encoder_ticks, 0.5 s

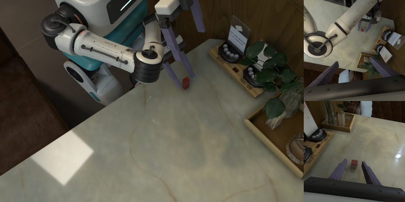R joints 87 -9 -117 116 -132 104 144, 375 9 54, 69 -17 -70, -24 -97 0, 60. L joints 120 7 -76 93 -84 100 -86, 421 -48 387, 42 -8 -91, -6 99 -12, 128. Torso joints 276. Base. Camera 754 -599 1216, -33 34 -88, 80 60 -6
3040,1945,713,3365,548,3235,3691,60,3411,2131,1185,3112,1097,3183,1065,128,276,0,0,2048

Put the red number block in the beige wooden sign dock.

3022,1938,691,3348,530,3225,3697,60,3411,2131,1185,3112,1097,3183,1065,128,276,0,0,2048
